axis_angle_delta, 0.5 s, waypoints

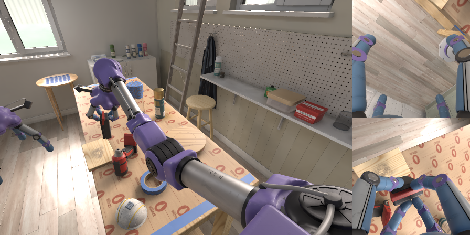R 860 -223 1111, 42 11 -90, 26 -97 0, 40, tips 0 -37 175, 21 -10 172, -7 23 174, -24 12 173. L 767 121 1131, 0 4 -100, -28 -96 -4, 195, tips 0 110 179, 110 0 179, 0 -110 179, -110 0 179. Camera 90 -56 1551, 66 -52 -54, -62 -78 0

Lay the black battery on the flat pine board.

right position: 1.8 5.6 -1.2; rotation: -0.05 0.02 -1.00 25.9; gripper: 2.5; thumb: 0.0 1.5 -0.7; index: -1.8 1.0 -1.1; middle: 0.8 -2.4 -1.5; ring: 2.0 -1.2 -1.2
left position: 0.0 0.0 0.0; rotation: -0.69 -0.72 0.04 0.1
